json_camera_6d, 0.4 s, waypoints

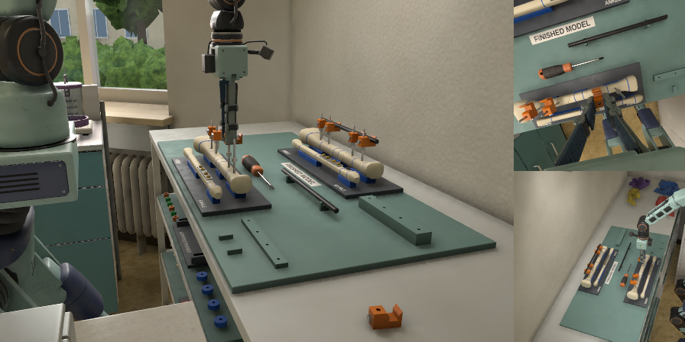R -60 -83 999, 0 96 29, 31 28 -91, 17. Base. Camera 357, 0 -96 -29
{"arm": {"position": [-0.060, -0.083, 0.999], "rotation": [0.950, -0.093, 0.298, 0.312, 0.279, -0.908], "gripper": 0.017}, "base": [0.000, 0.000, 0.000]}

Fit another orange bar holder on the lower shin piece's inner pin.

{"arm": {"position": [-0.060, -0.073, 1.000], "rotation": [0.950, -0.093, 0.298, 0.312, 0.279, -0.908], "gripper": 0.009}, "base": [0.000, 0.000, 0.000]}
